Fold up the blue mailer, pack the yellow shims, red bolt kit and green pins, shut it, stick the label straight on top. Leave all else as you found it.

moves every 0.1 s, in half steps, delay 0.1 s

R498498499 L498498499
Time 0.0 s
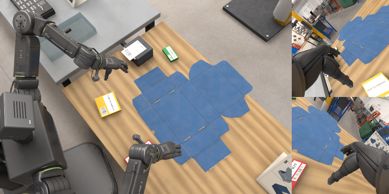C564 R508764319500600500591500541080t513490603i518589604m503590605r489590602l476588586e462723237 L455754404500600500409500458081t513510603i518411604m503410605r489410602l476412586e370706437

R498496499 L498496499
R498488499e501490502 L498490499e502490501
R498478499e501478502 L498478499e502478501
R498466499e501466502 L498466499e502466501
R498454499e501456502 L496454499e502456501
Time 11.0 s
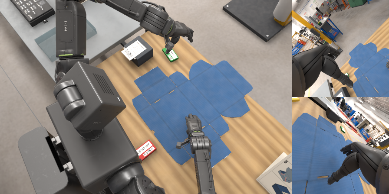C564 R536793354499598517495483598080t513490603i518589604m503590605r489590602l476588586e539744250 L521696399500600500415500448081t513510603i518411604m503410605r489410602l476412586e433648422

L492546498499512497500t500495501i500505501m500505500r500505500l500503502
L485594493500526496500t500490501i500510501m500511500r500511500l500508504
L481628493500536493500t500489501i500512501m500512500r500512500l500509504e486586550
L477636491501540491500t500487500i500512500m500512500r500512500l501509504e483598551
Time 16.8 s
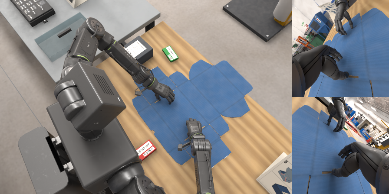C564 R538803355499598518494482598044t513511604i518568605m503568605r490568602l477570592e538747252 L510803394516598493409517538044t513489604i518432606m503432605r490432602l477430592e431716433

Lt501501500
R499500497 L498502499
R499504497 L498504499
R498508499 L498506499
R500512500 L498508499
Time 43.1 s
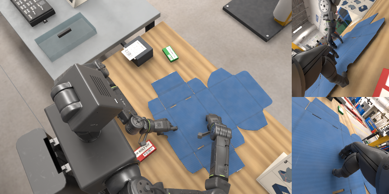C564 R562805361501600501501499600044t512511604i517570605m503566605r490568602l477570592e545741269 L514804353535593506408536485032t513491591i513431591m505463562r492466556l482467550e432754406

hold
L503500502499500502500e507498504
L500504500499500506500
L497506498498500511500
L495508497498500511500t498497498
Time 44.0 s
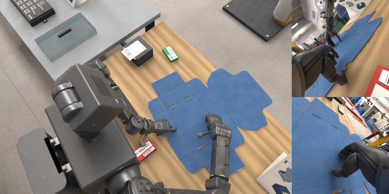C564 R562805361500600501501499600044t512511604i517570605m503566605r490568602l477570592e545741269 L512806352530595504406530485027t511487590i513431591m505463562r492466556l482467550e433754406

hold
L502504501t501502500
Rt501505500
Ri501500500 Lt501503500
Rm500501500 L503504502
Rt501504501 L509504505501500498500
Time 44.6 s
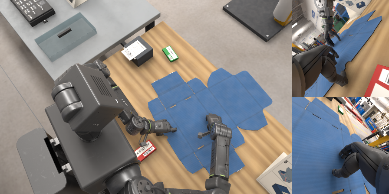C564 R562805361501600501501499600044t512511603i517570605m503566605r490568602l477570592e545741269 L513807352529596504406530485029t512489590i513431591m505463562r492466556l482467550e434754406

L512504507500500496500
Rt501505501 L515504509501500494500t502503500
L514504508t501502500
Rt501505500
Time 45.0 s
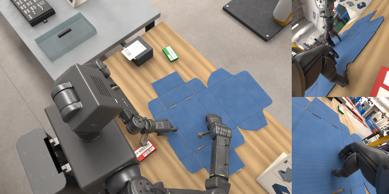C564 R562805361501600500501500600044t512511604i517571605m503566604r490568602l477570592e545741269 L514806353531595505406531485031t513491591i513431591m505463562r492466556l482467550e434754406

Rt501506500i500499500 L509506505
Lt500499500
Rm500499501
Ri501498501
L507506504500500496500t500498499
L505500503503500488500t499498499
L504492505504500479500t499497499
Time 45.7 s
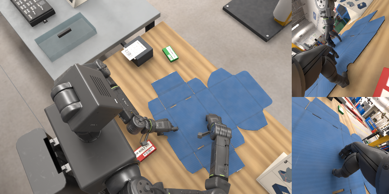C564 R562805361501600501501499600044t512511604i517570605m503566605r490568602l477570592e545741269 L514806353532595505406532485032t514492591i513431591m505463562r492466556l482467550e434754406

L502486504505500473500
Rt501505500i501499500 L502484504503500472500e483502497
L505488503504500479500t498497499
hold
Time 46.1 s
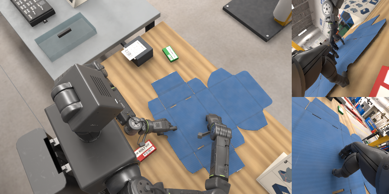C564 R562805361501600501501499600044t512511604i517570605m503566605r490568602l477570592e545742269 L514804353544590507411544486032t514491591i513431591m505463562r492466556l482467550e430755406

Ri501500500 Lt498497499
Rt501504500m500501500
Lt498496499
Rt501504501
L510490506499500497500t497496499
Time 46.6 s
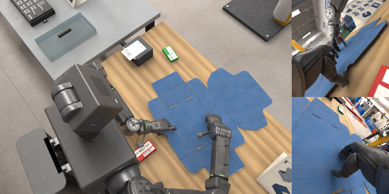C564 R562805361501600501501499600044t512511603i517570605m503566605r490568602l477570592e545742269 L514803353548588508414548486031t514491591i513431591m505463562r492466556l482467550e430755406

Rt501505501 L514472508501500494500
L522456513
Rt501505500i500499500 L531444519
Rt501506500m500499500 L544442524499500502500
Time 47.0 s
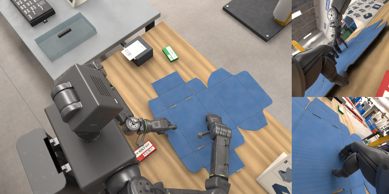C564 R562805361501600500501500600044t512511604i517571605m503566605r490568602l477570592e545741269 L514801353549587508414550486031t513491591i513431591m505463562r492466556l482467550e430754406

Rt501507500i501497500 L555448529499500506500t498496498
L567462536498500511500e548476525
L574482540499500513500e553476521
R499530497t502505501i501498501 L575504546498500515500e552478518
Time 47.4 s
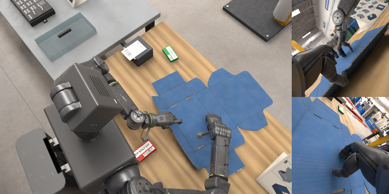C564 R561805361501600500501500600044t511512603i517571605m503566604r490568602l477570592e545741269 L521790357547588507413547486029t513489590i513431591m505463562r492466556l482467550e434751410

L570516550498500515500t498499499e546478516
Rt501504501i500499501m500501501 L564526560497500512500e537478516
L560534571e527480514
R498530496t501503500 L548530564t498500499
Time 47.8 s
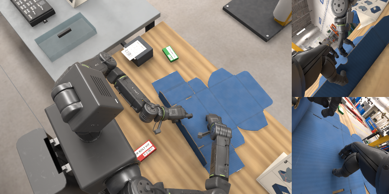C564 R562805361501600501501499600043t512512604i517571605m503566605r490568602l477570592e545741269 L532792365539592506409539485028t512488590i513431591m505463562r492466556l482467550e442747413

L530520544t498501500
hold
L507506511t499502500
Ri501500500
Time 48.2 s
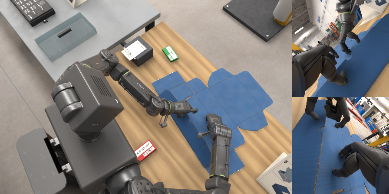C564 R562805361501600501501499600043t512512604i517570605m503566605r490568602l477570592e545741269 L537796372538593505409538485029t513488590i513431591m505463562r492466556l482467550e444746414

Lt498502500
L502504508t498503501i500499501
L473490509t500509506i500493507
L435470510t498515511i500488513
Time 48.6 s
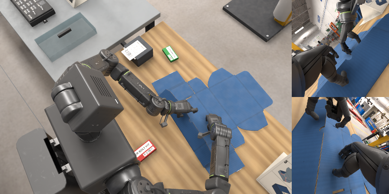C564 R562805361501600501501499600044t512512604i517571605m503566605r490568602l477570592e545741269 L538796372537593505409538485030t513490591i513431591m505463562r492466556l482467550e444745414

R498528496 L407460514500502500500t496515512i499491512
L398458518501506498500t499508508i500496506
L414464518500518496500t499499503i500500501
Rt501503500i500501500 L435472514499530495500t501496501e431438540
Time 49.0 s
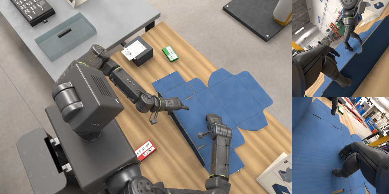C564 R562805361501600501501499600044t512511604i518570605m503566605r490568602l477570592e545741269 L524790374538592505409538486053t510506603i512419605m505463562r492466556l482467550e433741419

L452478510500540493500t501497500
Rt501502500 L459480510500544493500
Rt501502501 L462478509498544492500
L462478509498544492500
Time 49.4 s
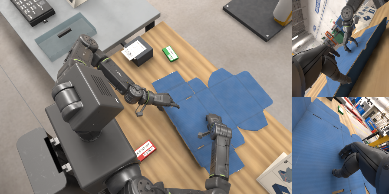C564 R562805361501600501501499600044t512511603i518570605m503565605r490568602l477570592e545741269 L514785376542591497409542504048t512502604i513419604m505463562r492466556l482467550e422731425

L462480509498546492500
L462480512498546492500
L462482517498546492500
L462486524497546493500
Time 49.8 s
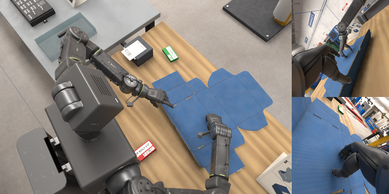C564 R562805361501600501501499600044t512511604i517570605m503565605r490568602l477570592e545741269 L508781377544588486416547527048t512502604i513419604m505463562r492466556l482467550e413723428

L462488528496546495500
L463490529496546495500
Rt501501501 L466500529494542494500e472508485
L471516525492538493500
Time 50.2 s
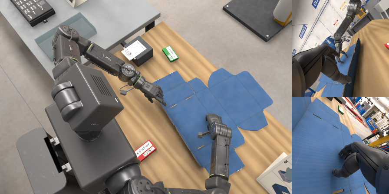C564 R562805361501600501501499600044t512511604i517570605m503565605r490568602l477570592e545741269 L501779381542586472428550547048t512502604i513419604m505463562r492466556l482467550e405719427

L480552518494532491500
L493586512492524490500
L520582517
L549550527
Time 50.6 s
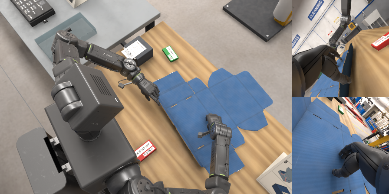C564 R562805361501600500501500600044t512511604i517570605m503565605r490568602l477570592e545741269 L496786384540583461441556559048t512502604i513419604m505463562r492466556l482467550e404726423

L570514535
L578492541
L582486534503500502500
L587484527504500505500
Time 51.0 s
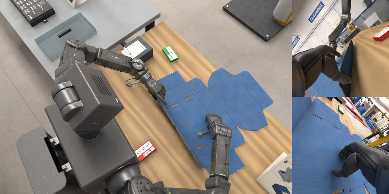C564 R562805361501600500501500600044t512511604i517570605m503565605r490568602l477570592e545741269 L506791389540582458444558559049t512502604i513419604m505463562r492466556l482467550e413734422

L588486509508500507500
L587484492509500508500
L574484470509498508500
L561480450509498508500
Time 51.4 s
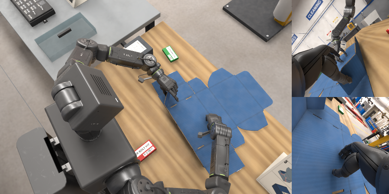C564 R562805361501600500501500600044t512511604i517570605m503565605r490568602l477570592e545741269 L520789392537584461442554561050t514503604i513419604m505463562r492466556l482467550e425736423

L539480432508500507500t498498500
L517482422506500506500
L495490415505500503500t499497500
L481496416t500497500
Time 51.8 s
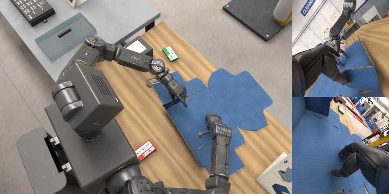C564 R562805361501600500501500600044t512511604i517570605m503565605r490568602l477570592e545741269 L527786382533588465439548563050t512504604i513419604m505463562r492466556l482467550e433734424

L482500437
L489500465t501498500
hold
Lt502499500
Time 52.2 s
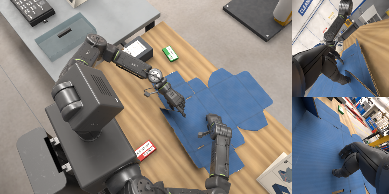C564 R562805361501600500501500600044t512511604i517570605m503565605r490568602l477570592e545741269 L525785371533588466439547564048t511501604i513419604m505463562r492466556l482467550e433732425

hold
L503502499t502500500
hold
Lt502501500
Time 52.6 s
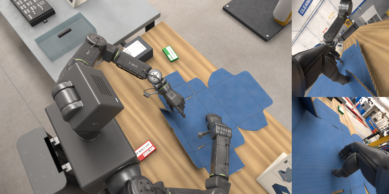C564 R562805361501600500501500600044t512511604i517570605m503565605r490568602l477570592e545741269 L524785370533588466439547564047t512501604i513419604m505463562r492466556l482467550e433732425

L504502498
hold
hold
hold
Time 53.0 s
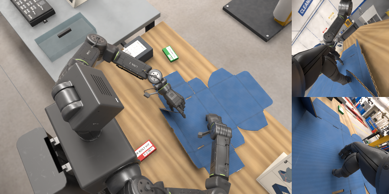C564 R562805361501600500501500600044t512511604i517570605m503565605r490568602l477570592e545741269 L525785370533588466439547564048t513502604i513419604m505463562r492466556l482467550e433732425

L514484532t500498497i500504495
L524466564t500493492i500510488
L525452586501496503500t500488490i500510492
L520452590502494504500t500489499i501507501m500500499r500500499l501500499
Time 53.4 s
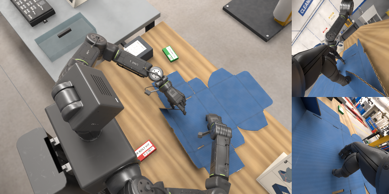C564 R562805361501600500501500600044t512511604i517570605m503565605r490568602l477570592e545741269 L526783374533588466439547564043t513499601i513425600m505463562r492466556l482467550e433731426

L525474594506486509500t501481496i502515498m500500497r500500497l501500498
L531500603510482511500t502475493i504524491
L540520608511478513500t499508498i499494497m500500501r500500501l500500501
L541528609511476513500t499512496i498488497
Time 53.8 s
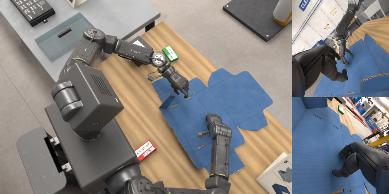C564 R562805361501600500501500600044t512511604i517570605m503565605r490568602l477570592e545741269 L529777388532590469435544562020t514483597i514438597m505463561r492466554l482467549e433726429

L546542601510478511500t499510498i498494500
L552556592508480510500t500500496i500500497
L556568581508482507500t500502498i500497499
L560576574508484507500
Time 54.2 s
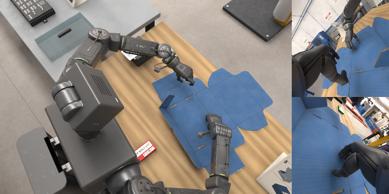C564 R562805361501600500501500600044t512511604i517570605m503565605r490568602l477570592e545741269 L537784409528594479424535554024t513486591i513437592m505463562r492466556l482467550e440727428

L562582571506486506500
L561580565506486506500
L544558543
hold
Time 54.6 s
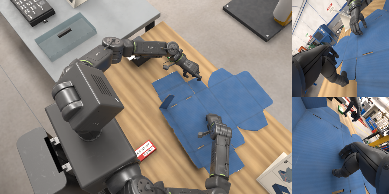C564 R562805361501600500501500600044t512511604i518570605m503565605r490568602l477570592e545741269 L547797422526595483418531548030t513490591i513431591m505463562r492466556l482467550e455733420

hold
hold
hold
hold
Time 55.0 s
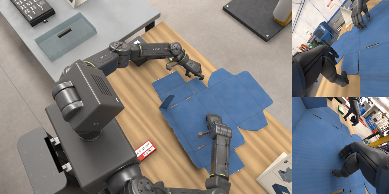C564 R562805361501600500501500600044t512511604i518570605m503565605r490568602l477570592e545741269 L550801424526595485417530547030t513490591i513431591m505463562r492466556l482467550e460735417

L502514501
L502526501
L500536500502500501500
L500536500
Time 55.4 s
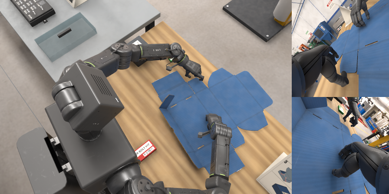C564 R562805361500600500501500600044t512511604i518570605m503565605r490568602l477570592e545741269 L550803424526595485417530547030t513490591i513431591m505463562r492466556l482467550e462735415

L503526495
L508514491
L509506485
L510506483
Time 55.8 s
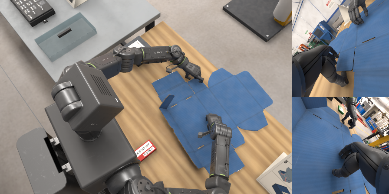C564 R562805361501600500501500600044t512511604i517570605m503565605r490568602l477570592e545741269 L550807424525596486416529547030t512490591i513431591m505463562r492466556l482467550e465737412

L508506486
hold
Lt503499500
hold
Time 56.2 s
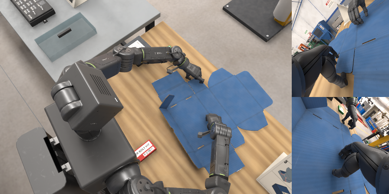C564 R562805361501600500501500600044t512511604i517569605m503565605r490568602l477570592e545741269 L551807423525596487416528547032t511491591i513431591m505463562r492466556l482467550e464737413

Lt504498500
hold
L506504494t505498500
L506498494
L503496499t505497499
L498496508498498499500
L494502510
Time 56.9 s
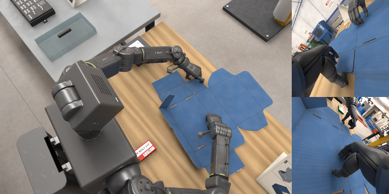C564 R562805361500600500501500600044t512510604i518569605m503565605r490568602l477570592e545741269 L551806423525596486416529547031t512491591i513431591m505463562r492466556l482467550e464737413

L496508507
L502512497
L508508486t498501500
L510502483497500493500t498502500
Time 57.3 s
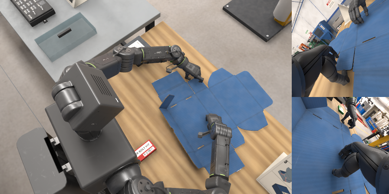C564 R562805361501600500501500600044t512511604i518570605m503565605r490568602l477570592e545741269 L550807424526596486416529546029t515488590i513431591m505463562r492466556l482467550e464737413

L508492486490500482500t498502500
L505484491483500471500t499501500
L503474495480500467500t500499500
L505462491484500472500
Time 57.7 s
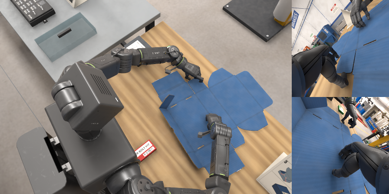C564 R562805361501600500501500600044t512510604i517569605m503565605r490568602l477570592e545741269 L551805423535592481420540544033t512492591i513431591m505463562r492466556l482467550e463739412

L510450483490500482500t501497499
L518442471
L525442459500500500500t503496499
L533450445503500507500
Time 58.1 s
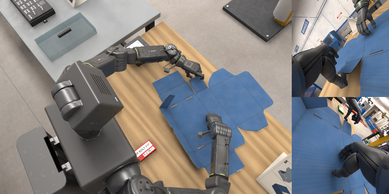C564 R562805361501600500501500600044t512510604i517569605m503565605r490568602l477570592e545741269 L552796421544587476424550542033t510492591i513431591m505463562r492466556l482467550e457740414

L539462432504500509500t505496499
L543484425504502512500
Rt502504500 L546510420506502513500t505499500
Rt502505500i501501500 L547534419506500513500t505502501
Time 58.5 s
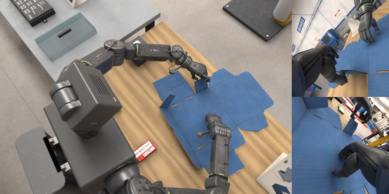C564 R561805361501600500501500600045t510510604i517570605m503566605r490568602l477570592e545741269 L557788412538590479421543544025t512485589i513431591m505463562r492466556l482467550e456734419

R500530496 L551552416505500510500t504506502
L551552423t502507501
Rt502505501 L539556432t500504501
L527552448t499503500
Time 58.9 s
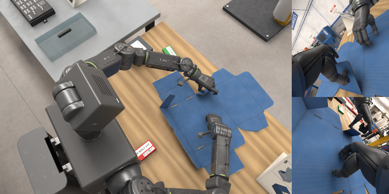C564 R562805361501600500501500600045t512510604i518570605m504566605r490568602l477570592e545741269 L565796398533593482419537545030t516489591i513431591m505463562r492466556l482467550e464735414

R497528493 L516536470
Lt499501500
Lt498501500
Rt501506500 Lt498500500
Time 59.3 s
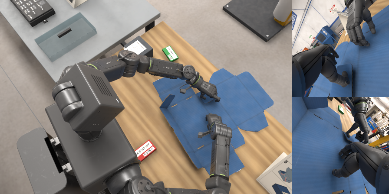C564 R562805361501600500501500600045t511510604i518570605m504566605r490568602l477570592e545741269 L567801393533593482419538545032t515491591i513431591m505463562r492466556l482467550e469739408

Ri500499501 Lt498500500
hold
Lt499499500
hold
Rt502505500 L501500503
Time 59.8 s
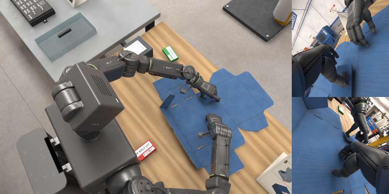C564 R562805361500600501501499600045t511511604i518570605m503566605r490568602l477570592e545741269 L567801393533593482419538545032t513491591i513431591m505463562r492466556l482467550e469739408

Lt500499499
hold
Rt501504500i500501500
hold
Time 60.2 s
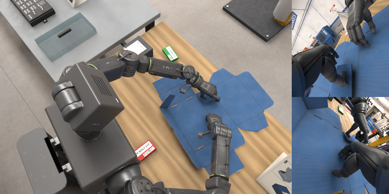C564 R562805361500600501501499600045t511510604i518570605m503566605r490568602l477570592e545741269 L567801393533593482419538545030t513490591i513431591m505463562r492466556l482467550e469739408

hold
L486474527499500502500
L471446555
Rt501503501 L452438579499502502500
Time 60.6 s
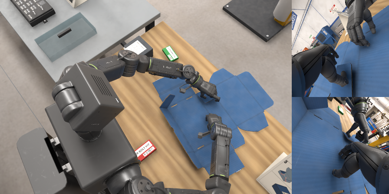C564 R562805361500600501501499600045t511510603i518570605m503566605r490568602l477570592e545741269 L567800394533593482419537545030t512489591i513431591m505463562r492466556l482467550e468738409

L438450586499504502500t500501500e435472557
L420470582501506503500e426482549
L405484576501510505500e419484545
Rt502505500 L395492569503512507500e415482540
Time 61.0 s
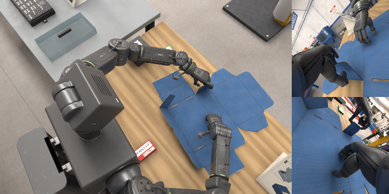C564 R562805361500600501501499600045t511510604i518570605m503565605r490568602l477570592e545741269 L557791408532593482419537546030t512490591i513431591m505463562r492466556l482467550e457732420

Ri500500501 L391496565503514507500
L392510558503516507500
L392524554503516507500
Ri500501500 L394542551501516505500
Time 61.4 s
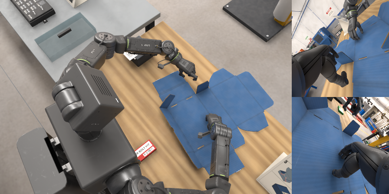C564 R562805361500600501501499600045t511510604i518570605m503566605r490568602l477570592e545741269 L538790419528594482422533553031t512490591i513431591m505463562r492466556l482467550e443729426

Rt502504501 L398552548501516505500
L411560542501514505500
L429560532502512504500
R499528495 L456558518
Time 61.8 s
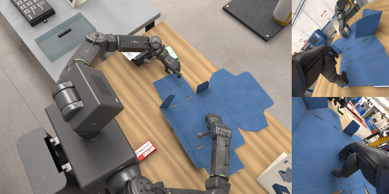C564 R562805361501600501501499600045t511510604i518570605m503566605r490568602l477570592e545741269 L521798427523595481426530560031t512490591i513431591m505463562r492466556l482467550e435730426

L480552506501504503500
Rt502505500 L498536496
L506520490
L509508485
